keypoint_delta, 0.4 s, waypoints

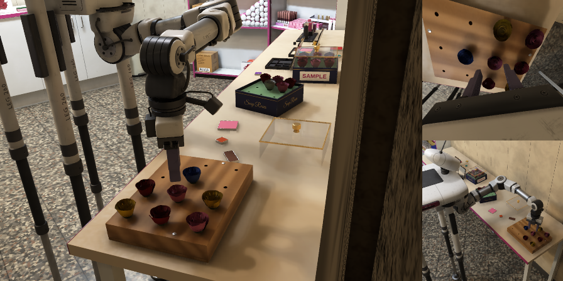R -95 394 683, -1 100 0, 8 0 -100, 48. Base. Camera 510, -3 44 90, 100 6 0

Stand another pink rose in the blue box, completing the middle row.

R501548496500501499500500499 B500500500
